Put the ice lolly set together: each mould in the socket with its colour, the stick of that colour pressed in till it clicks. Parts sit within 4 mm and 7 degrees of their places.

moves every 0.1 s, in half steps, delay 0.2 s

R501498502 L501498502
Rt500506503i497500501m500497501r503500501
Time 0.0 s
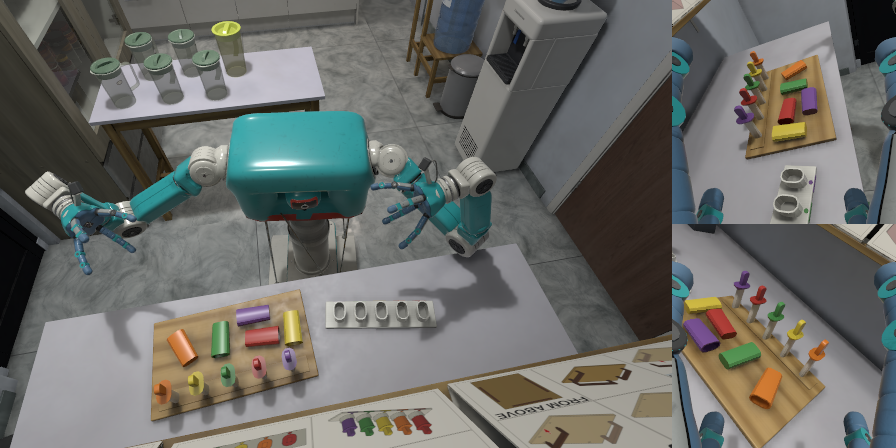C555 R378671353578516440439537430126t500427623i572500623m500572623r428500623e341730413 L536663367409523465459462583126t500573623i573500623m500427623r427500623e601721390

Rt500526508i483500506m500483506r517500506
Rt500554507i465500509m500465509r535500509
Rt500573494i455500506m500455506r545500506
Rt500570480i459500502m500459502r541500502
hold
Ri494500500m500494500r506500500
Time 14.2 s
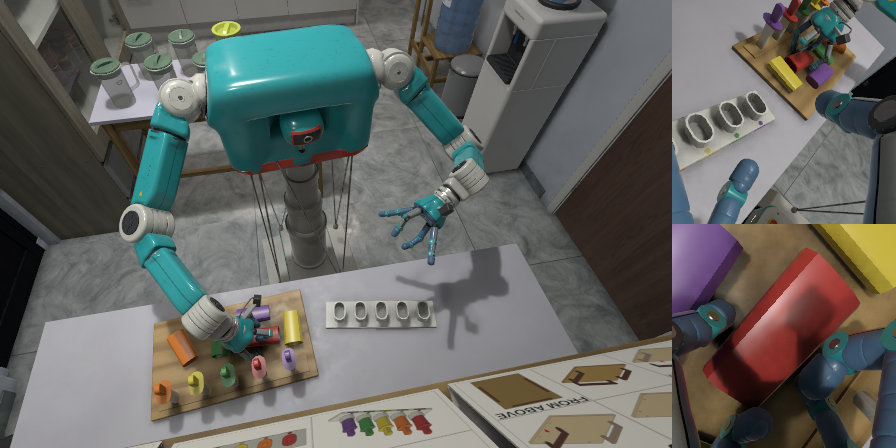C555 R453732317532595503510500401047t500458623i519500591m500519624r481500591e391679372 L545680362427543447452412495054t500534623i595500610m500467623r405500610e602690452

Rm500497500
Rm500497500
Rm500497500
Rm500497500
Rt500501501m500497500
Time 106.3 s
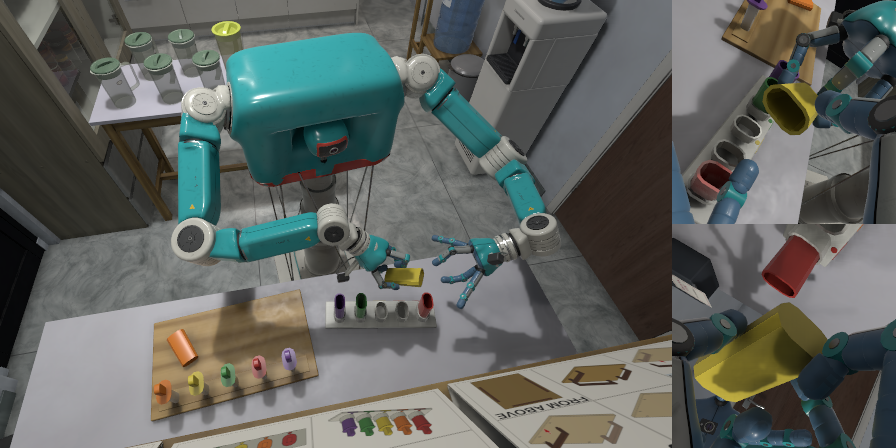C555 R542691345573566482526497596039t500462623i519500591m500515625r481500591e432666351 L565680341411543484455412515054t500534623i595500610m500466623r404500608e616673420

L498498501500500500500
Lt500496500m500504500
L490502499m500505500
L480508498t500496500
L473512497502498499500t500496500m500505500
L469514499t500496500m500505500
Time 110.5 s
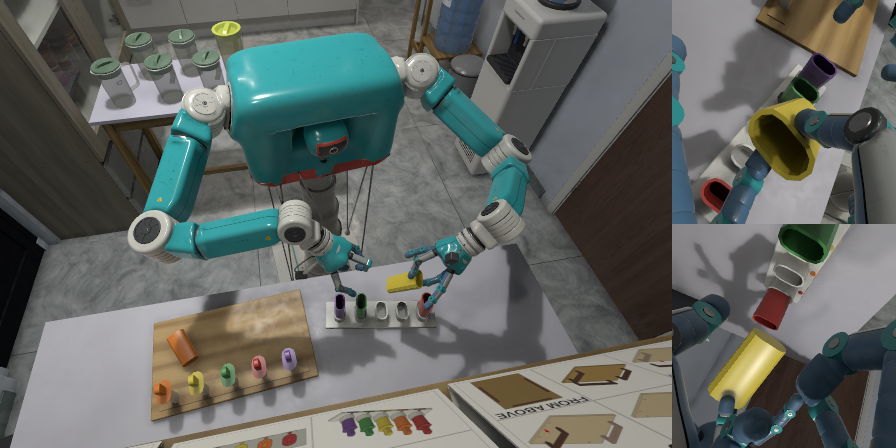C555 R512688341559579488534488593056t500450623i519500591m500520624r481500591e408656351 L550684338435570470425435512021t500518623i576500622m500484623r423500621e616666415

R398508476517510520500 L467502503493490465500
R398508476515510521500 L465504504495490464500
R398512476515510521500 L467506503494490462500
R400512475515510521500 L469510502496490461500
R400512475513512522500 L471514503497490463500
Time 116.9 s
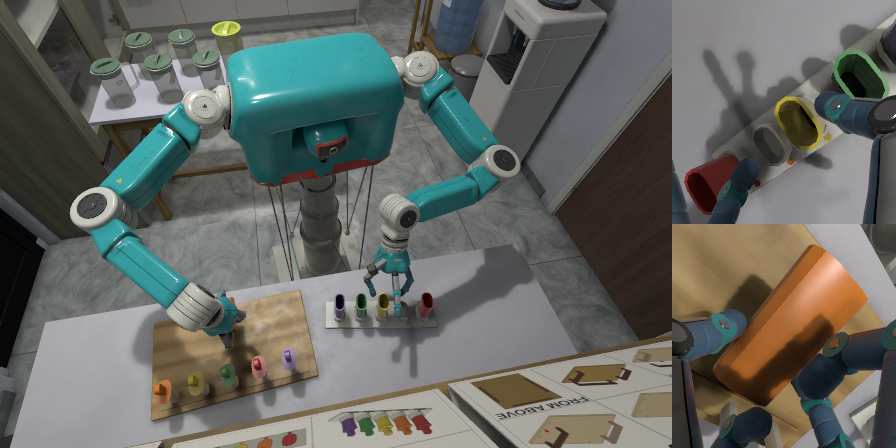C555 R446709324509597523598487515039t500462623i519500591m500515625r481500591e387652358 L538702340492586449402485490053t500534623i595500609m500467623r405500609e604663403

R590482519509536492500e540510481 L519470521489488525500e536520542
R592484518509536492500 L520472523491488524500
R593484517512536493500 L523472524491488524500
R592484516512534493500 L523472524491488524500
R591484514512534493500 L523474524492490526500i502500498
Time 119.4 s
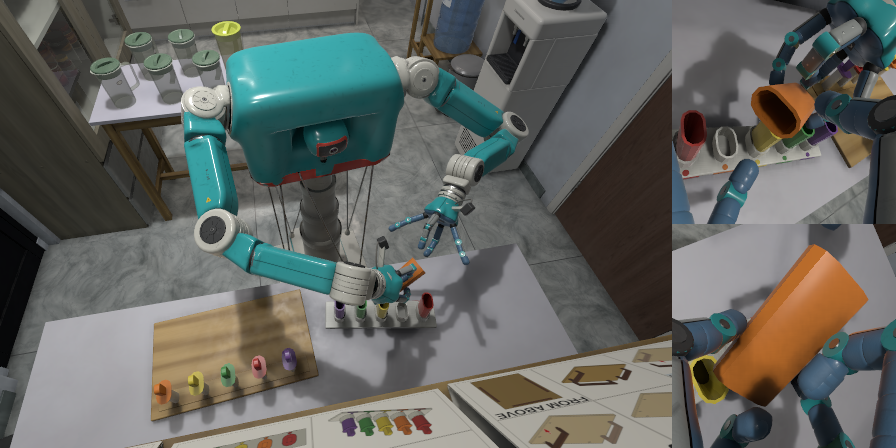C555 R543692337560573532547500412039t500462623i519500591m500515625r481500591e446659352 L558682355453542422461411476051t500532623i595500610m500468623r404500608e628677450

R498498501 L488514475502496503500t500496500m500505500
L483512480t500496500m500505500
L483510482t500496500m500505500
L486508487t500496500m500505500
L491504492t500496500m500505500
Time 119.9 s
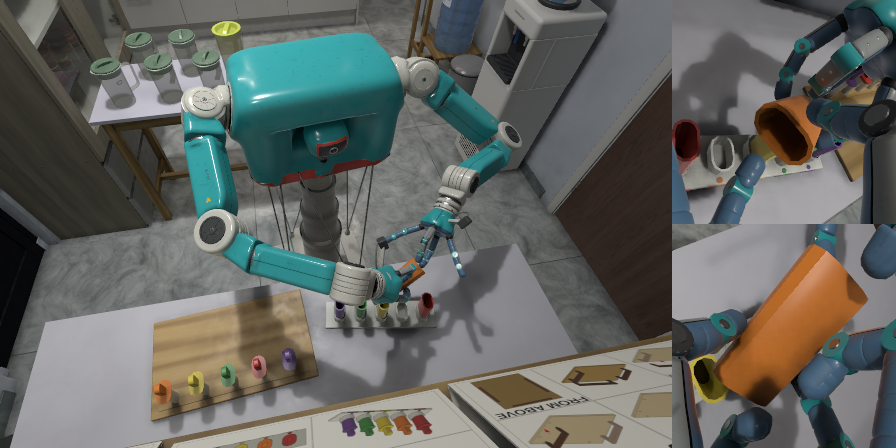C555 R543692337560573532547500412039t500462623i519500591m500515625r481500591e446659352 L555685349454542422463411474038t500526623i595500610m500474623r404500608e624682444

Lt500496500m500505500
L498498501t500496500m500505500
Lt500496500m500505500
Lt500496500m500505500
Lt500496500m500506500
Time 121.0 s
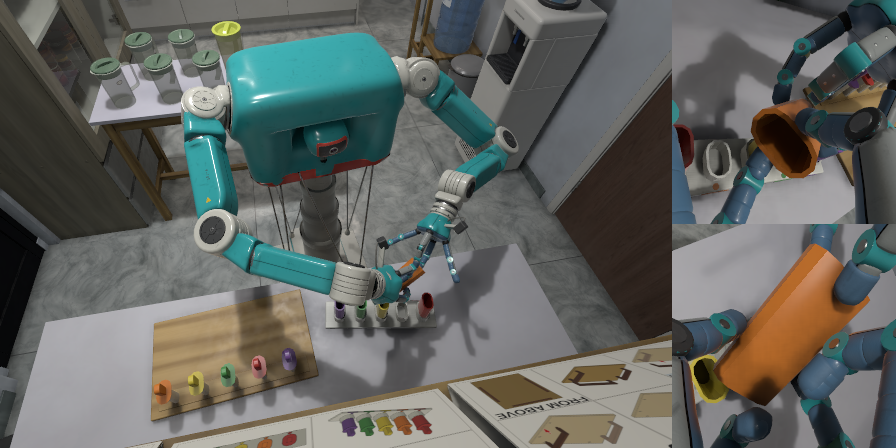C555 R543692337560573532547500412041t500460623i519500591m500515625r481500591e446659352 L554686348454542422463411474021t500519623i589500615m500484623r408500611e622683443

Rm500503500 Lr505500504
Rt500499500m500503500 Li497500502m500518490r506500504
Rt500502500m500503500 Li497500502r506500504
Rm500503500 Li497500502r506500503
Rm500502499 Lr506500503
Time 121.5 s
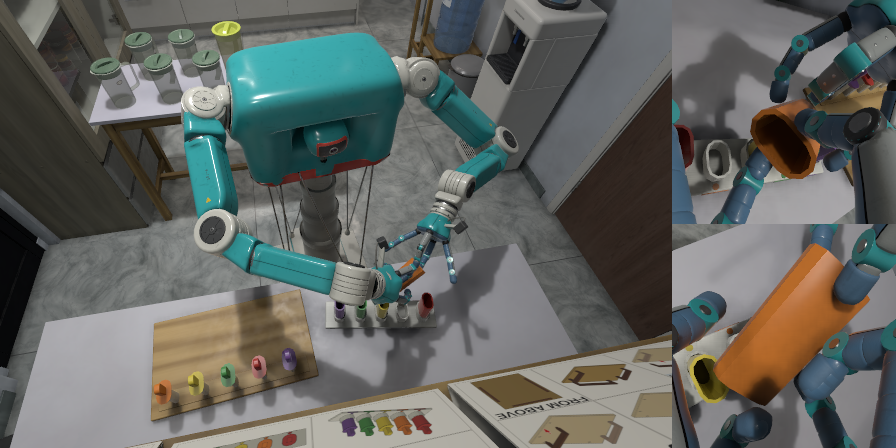C555 R543692337560573532547500412057t500449623i519500591m500520625r481500591e446659352 L554686348454542422463411474021t500518623i584500618m500484623r416500618e622683443

Lr506500503
Rm500500499 Lr506500503
Rm500499499
hold
hold
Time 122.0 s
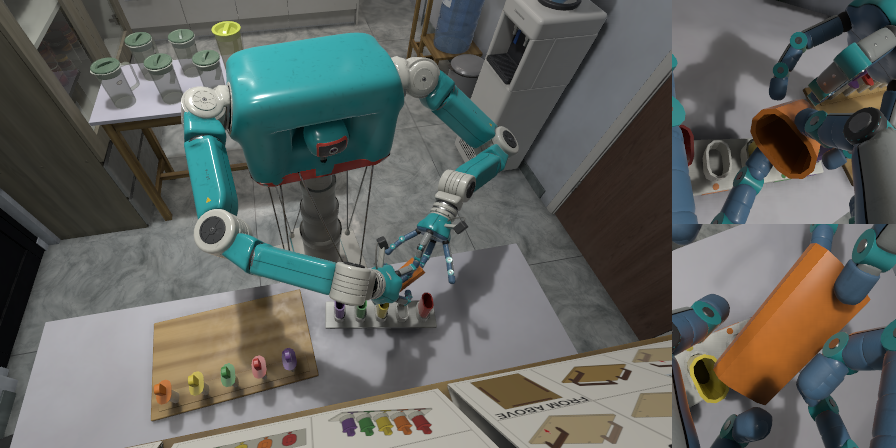C555 R543692337560573532547500412057t500450623i519500591m500521624r481500591e446659352 L554686348454542422463411474021t500518623i583500619m500484623r424500621e622683443

R489484497 L508492507501500497500
R475472493497502502500 L516486512500502493500
R454466497490506506500 L516482507502504483500e523458491
R436468509481510511500 L509484499503506470500
R423476522476512514500e414466483 L499490491505508465500
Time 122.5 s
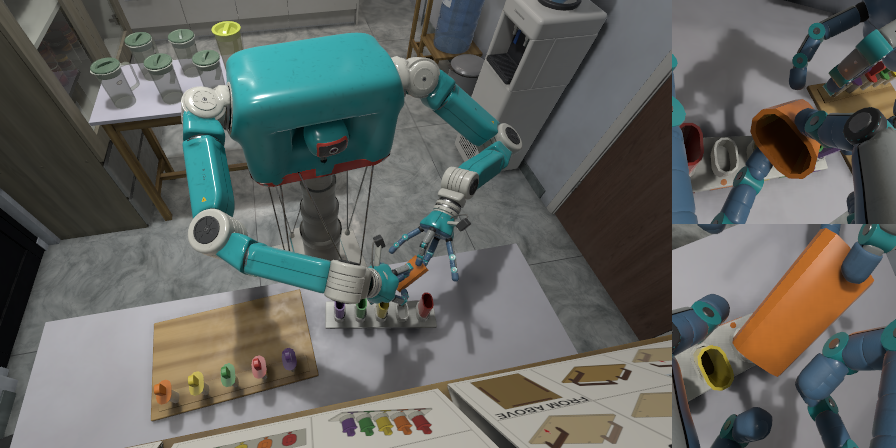C555 R536687336558577526545496411056t500450623i519500591m500520623r481500591e441656350 L557684349457547423454415473021t500518623i583500619m500484623r425500622e625678443

R417486532473514518500 L492494486507510464500
R415494538472516519500 L491496484507512464500
R416496542472516519500 L489498485508514465500
R417496544472514519500 L486500485508514465500
R417498544472514519500 L486500485508514465500
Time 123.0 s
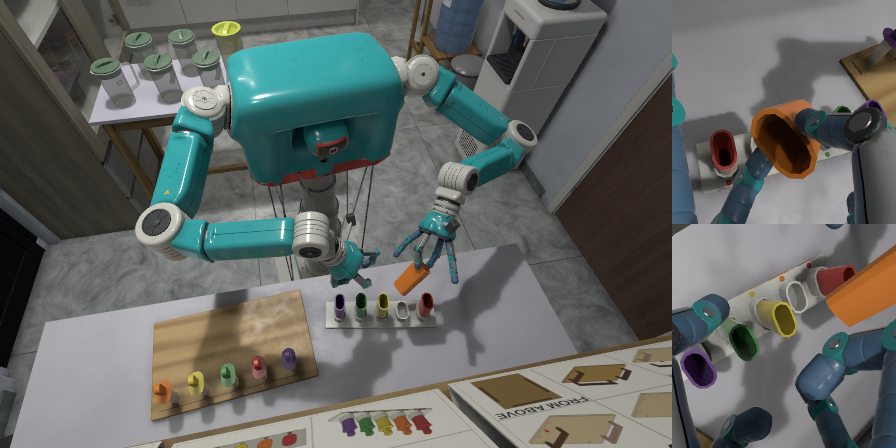C555 R516685343548588500535481408056t500450623i519500591m500520623r481500591e419647347 L555684345466563430429434475021t500518623i583500619m500484623r425500622e625667430

R418500543473514518500 L489502485510514466500
R420500542473514518500 L489502485511516468500
R431498536477514516500 L487504486511516468500
R446496527482510513500 L487504486510516469500
R470496515491506508500 L490506487512518470500
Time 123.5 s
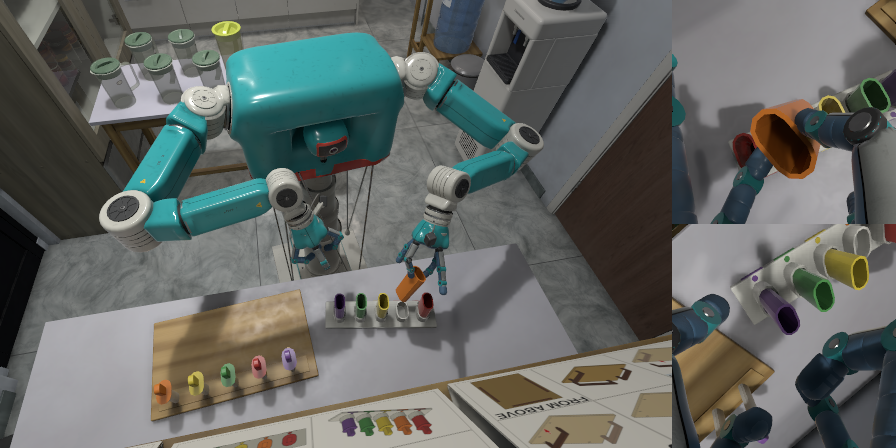C555 R494686353532590472527463411056t500450623i519500591m500520623r481500591e408641349 L552686341479578441410461481021t500518623i583500619m500484623r425500622e619659416

L491510489512520470500
L491512492513520471500
L492514493514518473500
L495514496512516477500
L497512499509512483500
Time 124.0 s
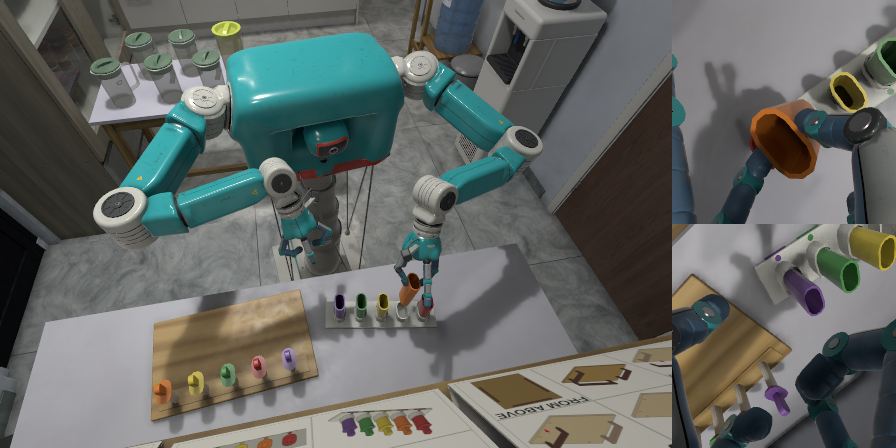C555 R490685354528590468526460412056t500450623i519500591m500520623r481500591e407640349 L550690338492588453401489495021t500518623i583500619m500484623r425500622e612652406

hold
hold
L499498503
hold
hold
hold
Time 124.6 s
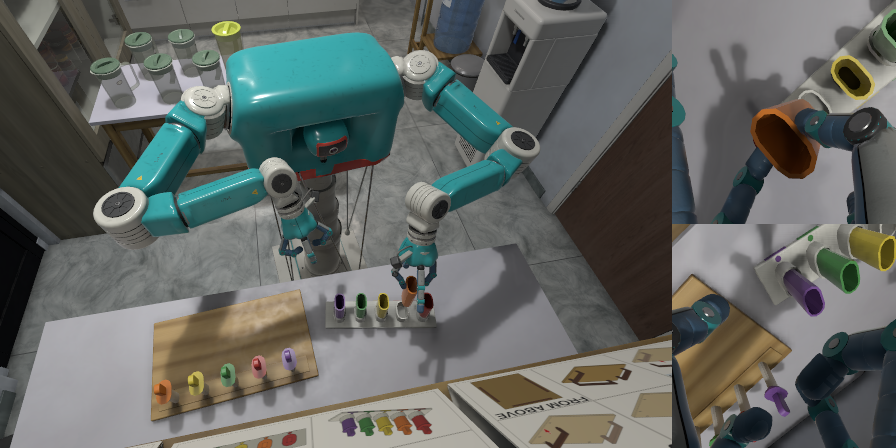C555 R490685354528590468526460412056t500450623i519500591m500520623r481500591e407640349 L550692338497590457400496500021t500518623i583500619m500484623r425500622e609651404

R499498503
hold
hold
R499498503
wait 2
L500514500499502498500
R501498502 L500534500501502497500
L498550501
L498558501
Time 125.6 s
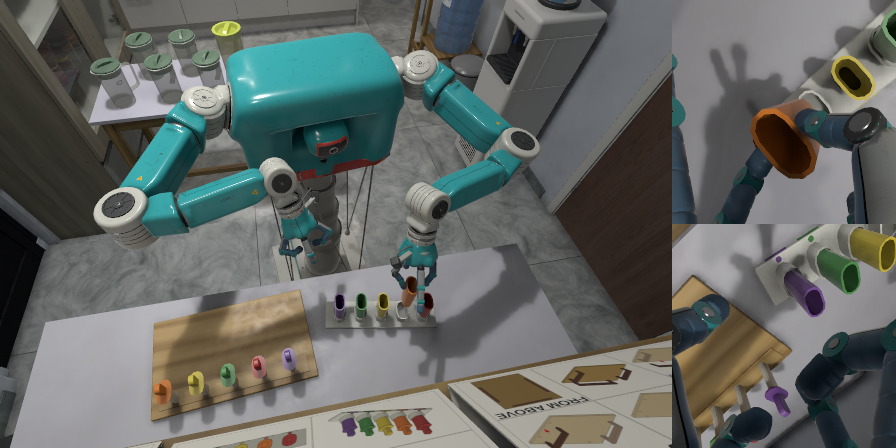C555 R491686355528590468526460412056t500450623i519500591m500520623r481500591e407640349 L550695338497590458400497501021t500518623i583500619m500484623r425500622e609653404

L501560502
L501554502
L499542503
L499532503
L501524502
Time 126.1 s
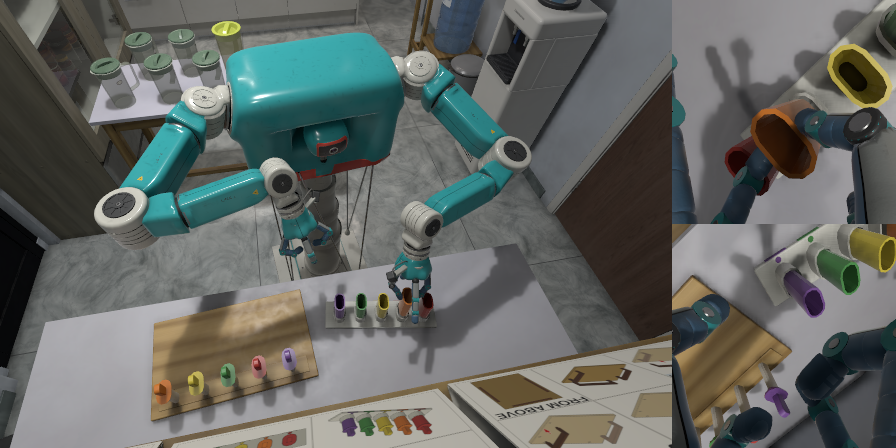C555 R491686354528590468526460412056t500450623i519500591m500520623r481500591e407640349 L550710338497591458400497501021t500518623i583500619m500484623r425500622e608661405

L501518502
L498508501
hold
hold
hold
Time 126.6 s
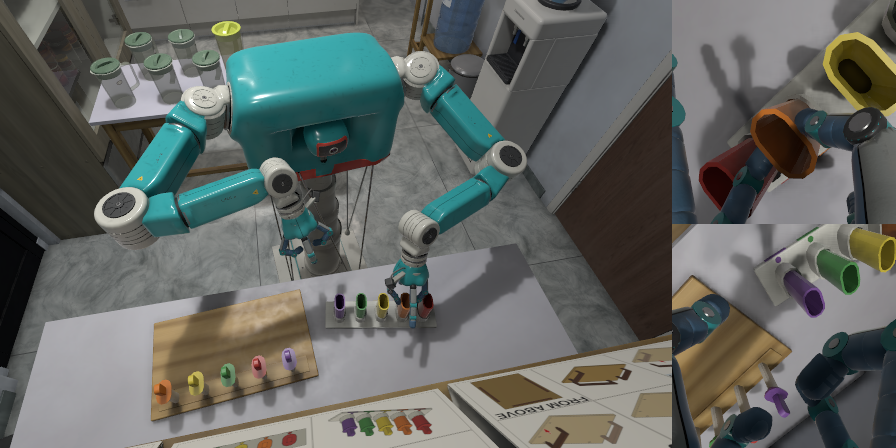C555 R491686354528590468526460412056t500450623i519500591m500520623r481500591e407640349 L550715338497591458400497501021t500518623i583500619m500484623r425500622e607663406

Lt500493497m500509496
L501494502t500501500m500501500
Lt500502500m500499500
L498492501t500503500m500498500
L498484501t500503500m500496500
L501470502t500506500i504500497m500492500r494500497
L511452507502494499500t500504500i507500495r487500493
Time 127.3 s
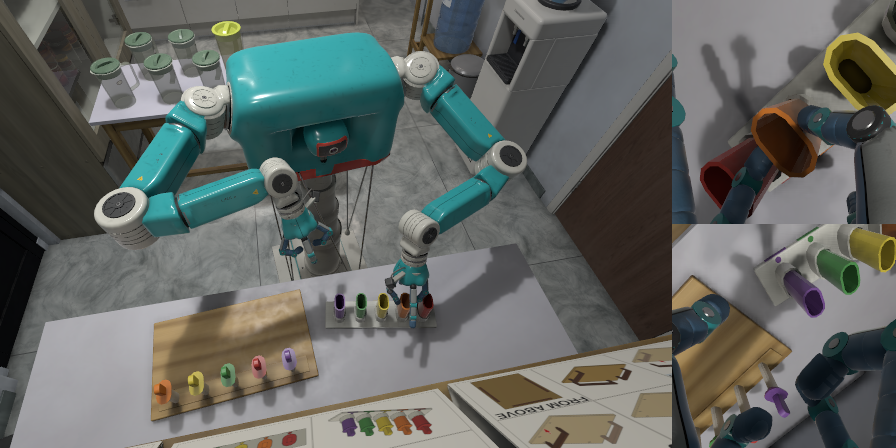C555 R491686354528590468526460412056t500450623i519500591m500520623r481500591e407640349 L550714338497591458400497500027t500521623i583500619m500481623r425500622e608662406

L525442515504486500500i508500494r486500492
L550448526505476501500i509500493r487500492
L573460538508468502500i508500494r491500493
L589470545508462502500r493500495
L592476546507460500500i503500497
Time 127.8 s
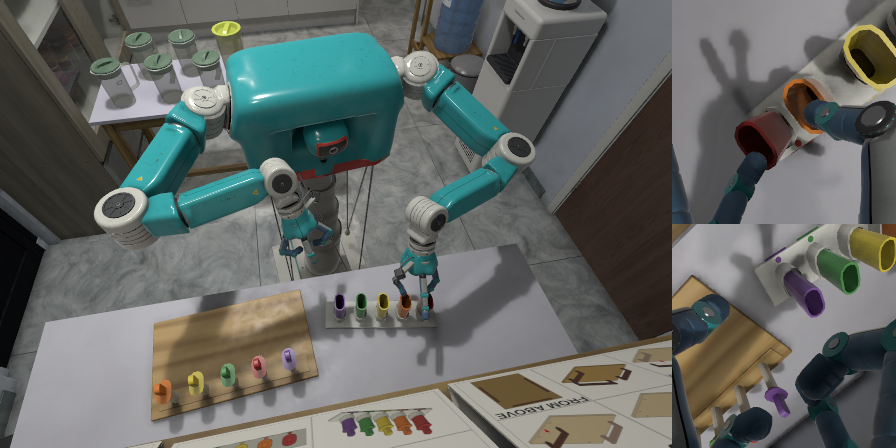C555 R491686354528590468526460412056t500450623i519500591m500520623r481500591e407640349 L558702342502592460401497488038t500526623i592500612m500474623r409500613e614655409

L592482546507462500500r498500498
L592484546505462501500i501500499r499500499
L593484548504462500500r498500498
L593486548503460498500r497500497
L593488548503460498500
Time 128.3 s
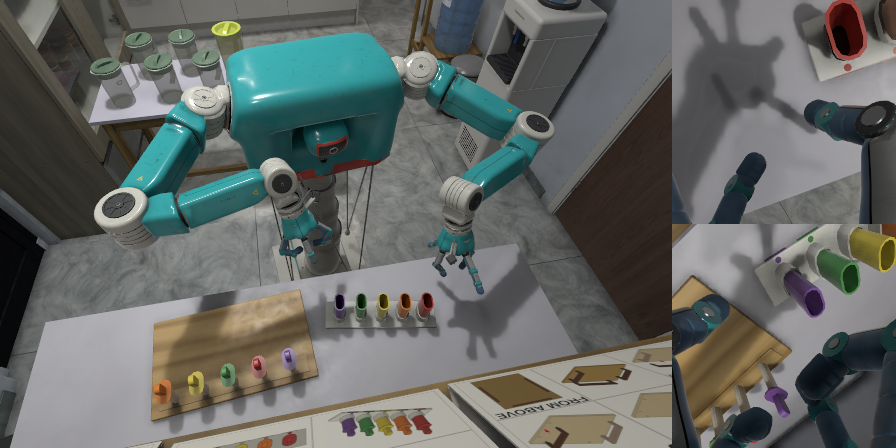C555 R491686354528590468526460412056t500450623i519500591m500520623r481500591e407640349 L583697354513594469412497453039t500526623i596500608m500474623r406500610e627650424

L592490546502462496500
L593490548502462496500r498500498
L592490546500462496500
L593492548500460496500
L593492548500460496500
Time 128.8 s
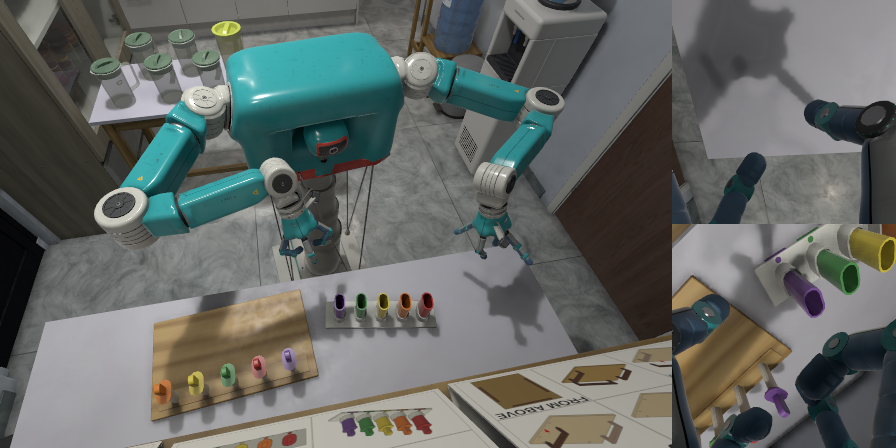C555 R491686354528590468526460412056t500450623i519500591m500520623r481500591e407640349 L611695368527594479437500423039t500526623i596500608m500474623r406500611e635644441

L594494547499462494500
L593496548498462492500
L589500545496464493500
L584504541496466493500
L563510533497474495500
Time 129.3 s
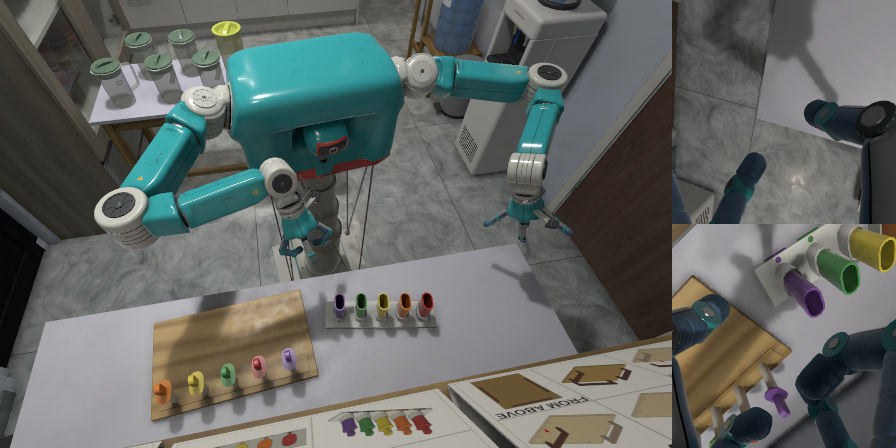C555 R491686354528590468526460412056t500450623i519500591m500520623r481500591e407640349 L636694381537592488468501405039t500526623i596500608m500474623r406500611e638638456

L538514522497482495500
L518510511
hold
hold
hold
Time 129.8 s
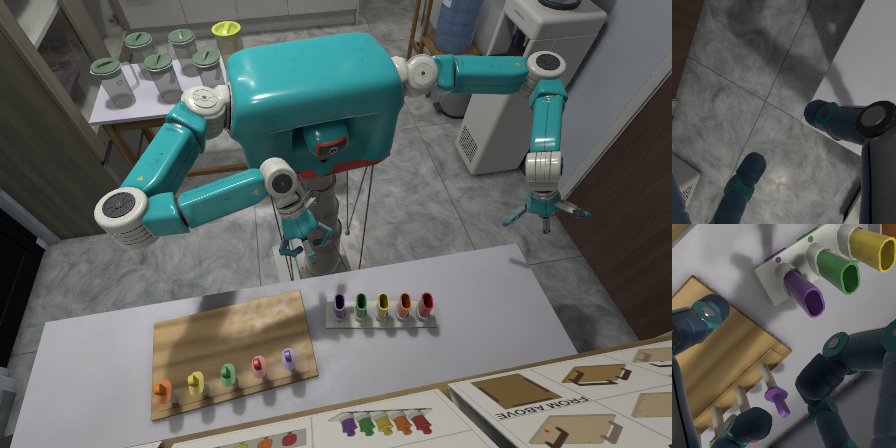C555 R491686354528590468526460412056t500450623i519500591m500520623r481500591e407640349 L646697386542590492481500402039t500526623i596500608m500474623r406500611e638637460

hold
hold
L497496499
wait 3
L501498502 B497499500
B488499500
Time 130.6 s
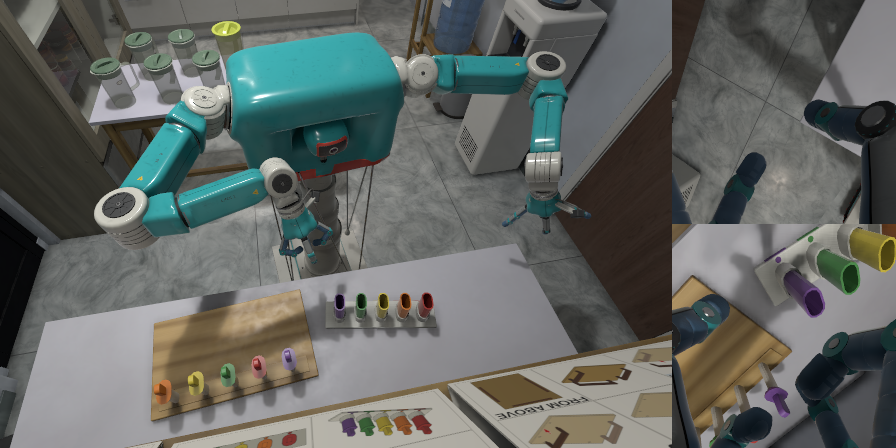C555 R491686354528590468526460412056t500450623i519500591m500520623r481500591e407640349 L645697386542590492481500402039t500526623i596500608m500474623r406500611e638637460

B475500499
B462501493
B452501490
B445502491
B439502490
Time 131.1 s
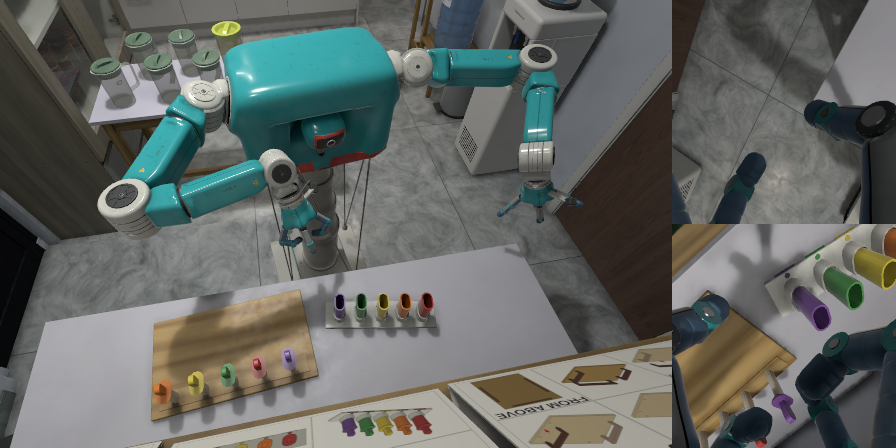C555 R487686370529590468527460412056t500450623i519500591m500520623r481500591e404640362 L642697403542590493483500402039t500526623i596500608m500474623r406500611e634637477

B436502492
B438502493
B443502494
B449502495
B459502496
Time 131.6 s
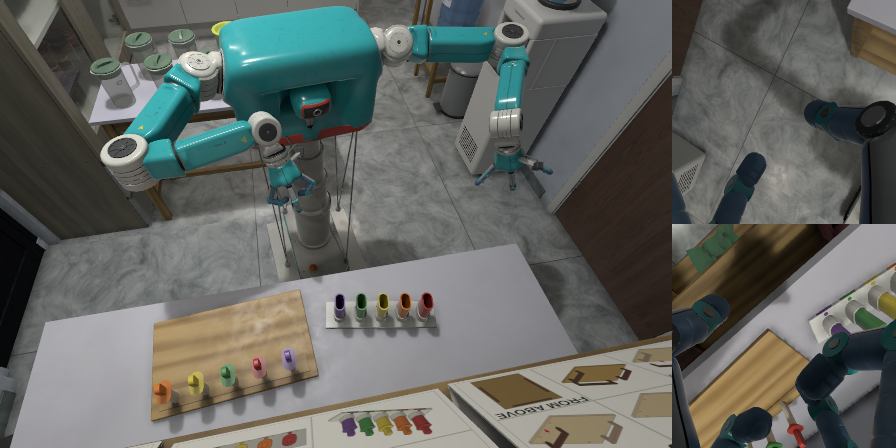C555 R477685401528590468526460412056t500450623i519500591m500520623r481500591e393640394 L632697432542590492481500402039t500526623i596500608m500474623r406500611e625637506

B472502497
B485501499
B495502498
B500502492
B502501483
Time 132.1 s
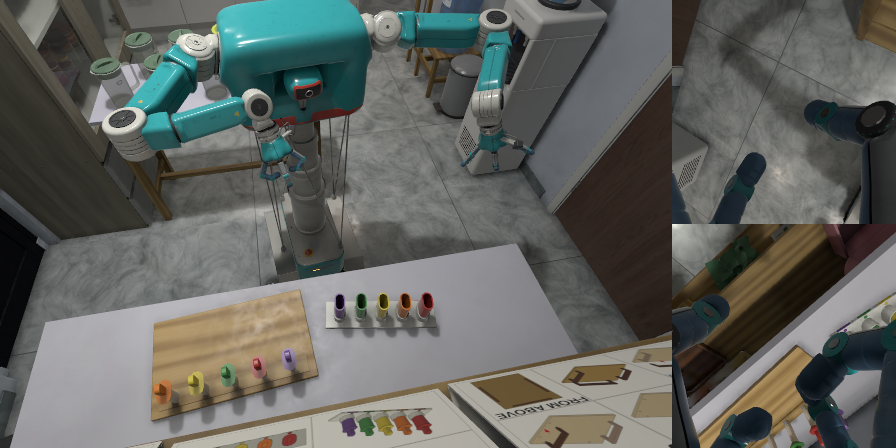C555 R472686413528590467525460412056t500450623i519500591m500520623r481500591e389640408 L628697443542590491480500402039t500526623i596500608m500474623r406500611e621637517

B502501474
L498496501 B503500465
R498498501 B504499457
B504498449
L497498499 B504497443
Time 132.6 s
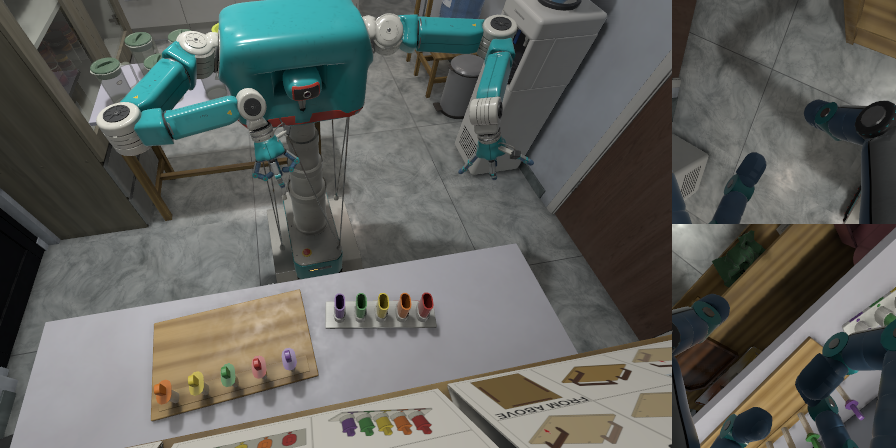C555 R463686413525590465516460410056t500450623i519500591m500520623r481500591e380640416 L621697426541590487470500405039t500526623i596500608m500474623r406500611e622637500

B504495438
B504493435
L499498498 B504491429
R498498501 B505489428
B505486427
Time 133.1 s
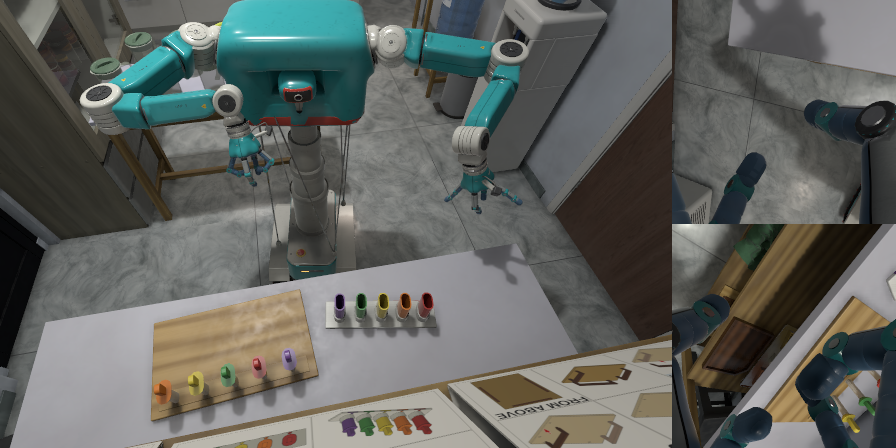C555 R442686416515590460493460408056t500450623i519500591m500520623r481500591e362640440 L598697390536590478448500415039t500526623i596500608m500474623r406500611e618637462

L499498498 B506484427
B506482423
B508479424
B508476425
B509474430
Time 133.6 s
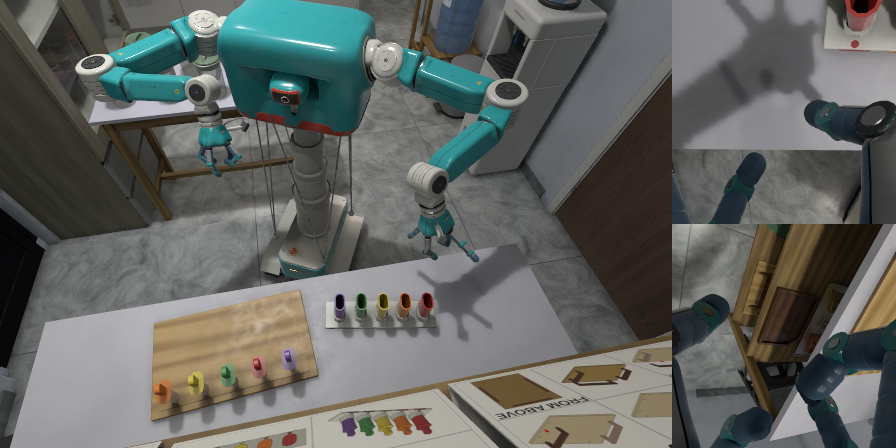C555 R418686427502590457466460415056t500450623i519500591m500520623r481500591e349640474 L559697356528590468425500434039t500526623i596500608m500474623r406500611e599638418

B509472437
B508469445
L501498502 B507467451
B507465457
B506463463
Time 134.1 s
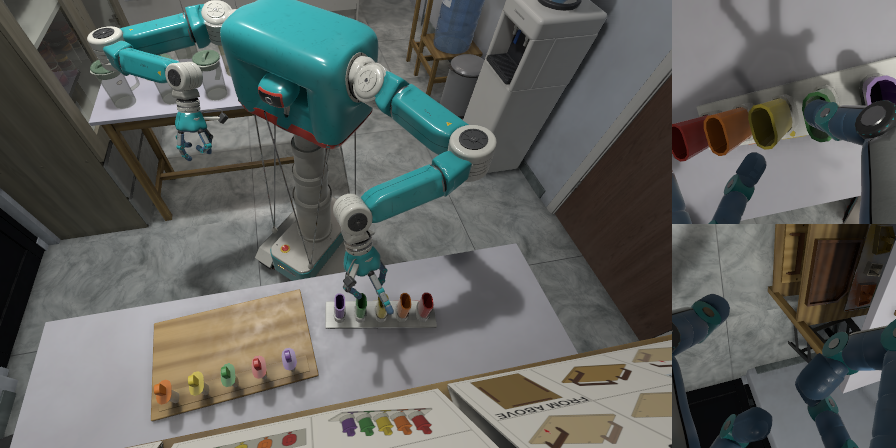C555 R398686442490590458442460428056t500450623i519500591m500520623r481500591e345640508 L512697333517590461409500459039t500526623i596500608m500474623r406500611e568638381

B505461470
B504459477
B503458485
L503498501 B502456492
B500456495
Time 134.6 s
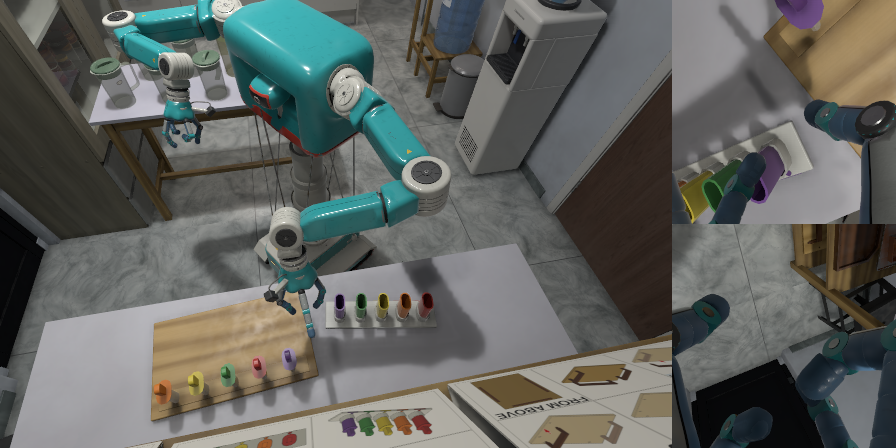C555 R388686452483590460432460439056t500450623i519500591m500520623r481500591e347640526 L483697326511590459403500474039t500526623i596500608m500474623r406500611e546637363

L505496504 B499455500
R504496502 B502455499
B512455499
B528455511
B541457519
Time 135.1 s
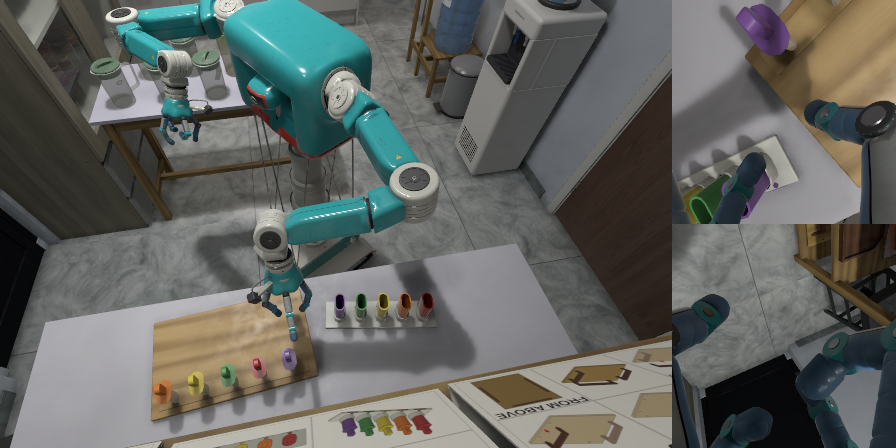C555 R384685455481590461429460442056t500450623i519500591m500520623r481500591e346640529 L472696324508590458402499480039t500526623i596500608m500474623r406500611e537637358

L498502492 B548458522
B549459523
R504496502 B545460523
B536460523
B522460524
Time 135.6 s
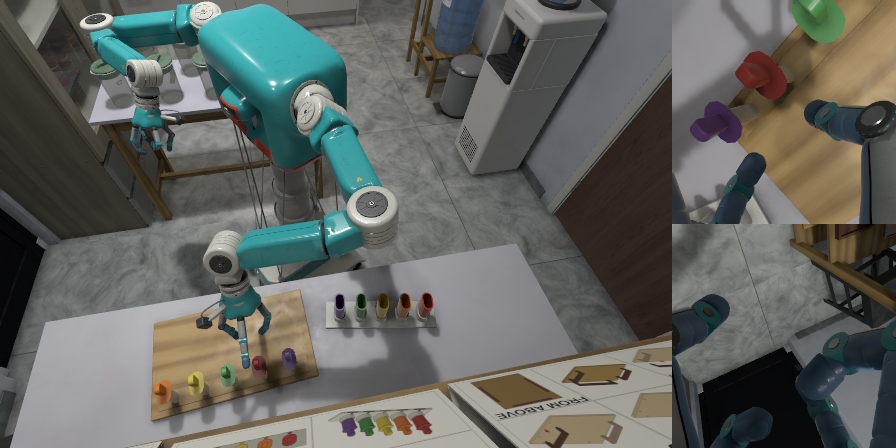C555 R363686439481590462428461443056t500450623i519500591m500520623r481500591e327640515 L451697308508590458402500480039t500526623i596500608m500474623r406500611e517637342

hold
hold
hold
hold
hold
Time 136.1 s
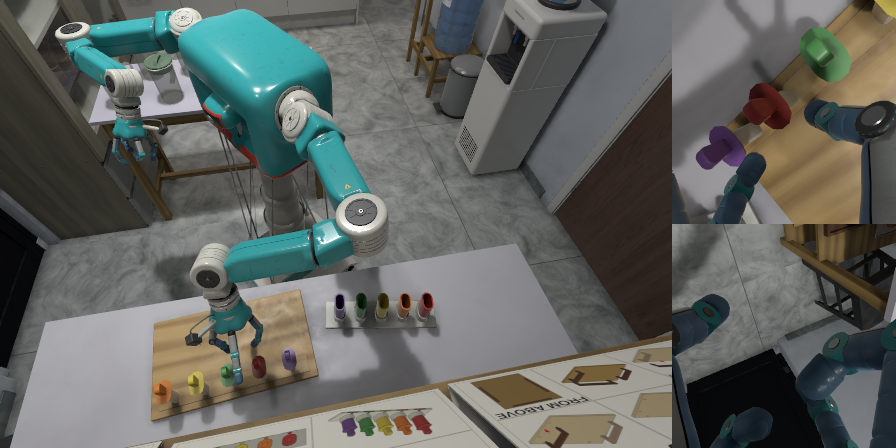C555 R362685432483590461431460439056t500450623i519500591m500520623r481500591e320640505 L456697305510590458403500475039t500526623i596500608m500474623r406500611e519637343

hold
R504496502 L504496502
hold
hold
hold
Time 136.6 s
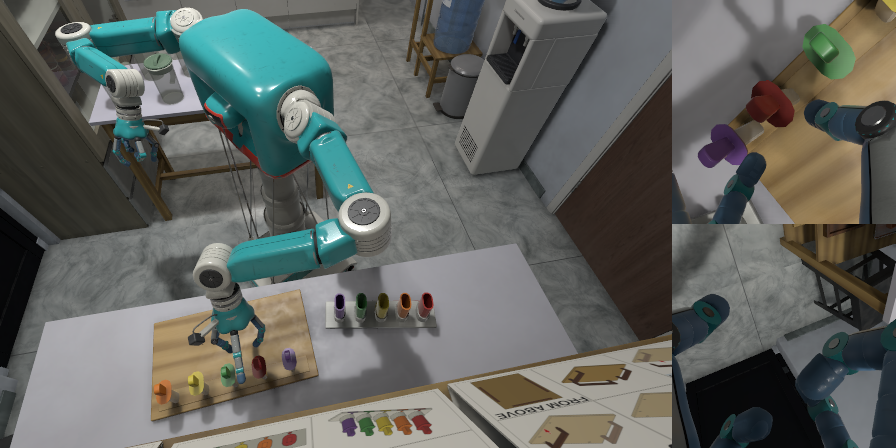C555 R361686432483590461431460439056t500450623i519500591m500520623r481500591e320640506 L454697305510590459403500476039t500526623i596500608m500474623r406500611e519637342

B500500501
Re500498500 Le503522501
Le504542502
L501500502e504548502
R505496504 Le499548503
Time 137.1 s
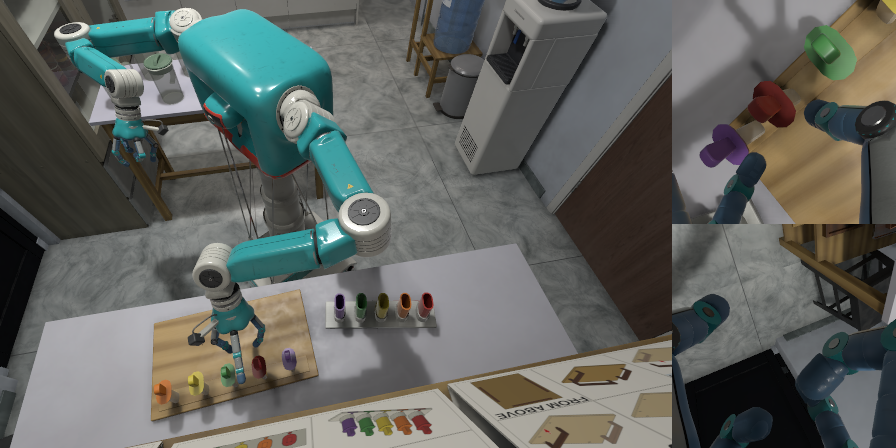C555 R360686432483590461431461439056t500450623i519500591m500520623r481500591e320639506 L453697305510591459403500476039t500526623i596500608m500474623r406500611e519642342

L501498502e500552504
Le499550505
Le495556507
Le493554508
L503498501
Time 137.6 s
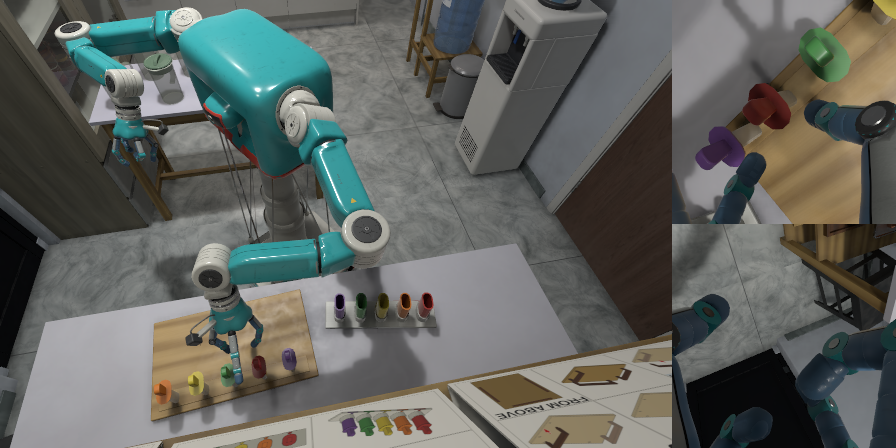C555 R361686432483590461431461439056t500450623i519500591m500520623r481500591e320639506 L454697305510591459403500476039t500526623i596500608m500474623r406500611e519655344

hold
hold
hold
L514506496t500495500m500506500
L524518490
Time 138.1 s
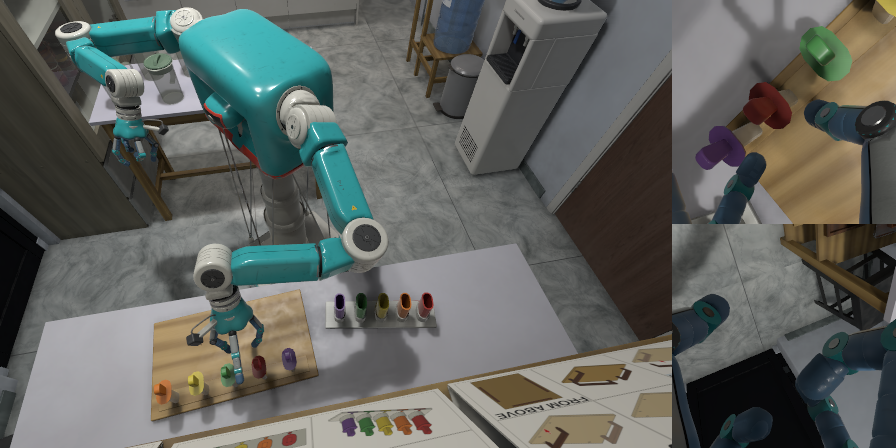C555 R361686433483590461431460440056t500450623i519500591m500520623r481500591e320639506 L454697305510590459403500476039t500526623i596500608m500474623r406500611e518658344

L530530485498500501500t500495500m500506500
L530538480t500495500m500506499e521514513
L521538481t500495500m500506499
L510534485t500495500m500506500
L505526488t500495500m500505500
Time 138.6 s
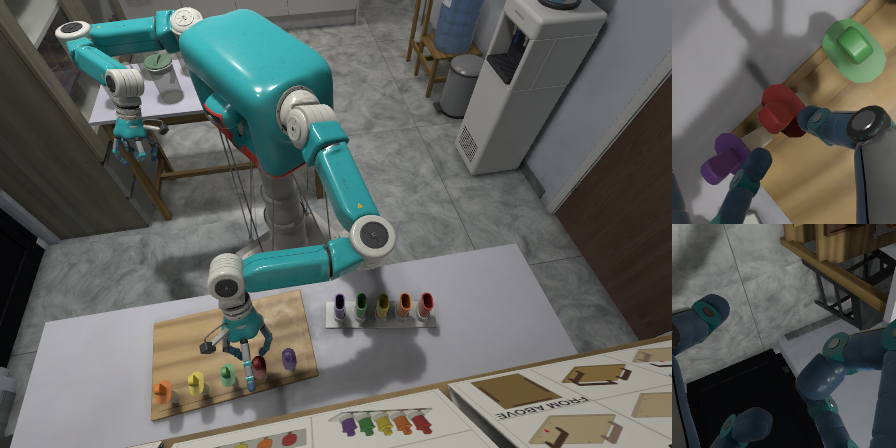C555 R361686433483590461431460440056t500450623i519500591m500520623r481500591e320639506 L460704301510590458403500476024t500519623i596500608m500481623r406500611e523660347

L502518492t500495500m500505500
L502508496t500495500m500505500
Lt500495500m500505500
L501498502t500495500m500505500
Lt500494497i499500501m500510495r498500498
